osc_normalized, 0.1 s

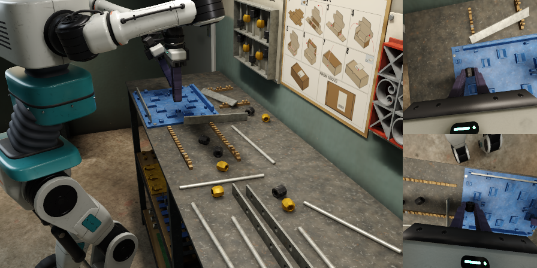R 405 -148 92, 0 -1 -100, 43 90 -1, 25. L 552 77 58, 33 -15 -93, -43 -91 -1, 26. Base. Camera -365 -1151 552, 59 68 -43, 75 -67 -2

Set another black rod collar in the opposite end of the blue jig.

[-0.007, 0.054, -0.059, 0.000, 0.000, 0.000, 1.00, -0.002, 0.001, -0.002, 0.000, 0.000, 0.000, 0.76, 0.000, 0.000, 0.000]
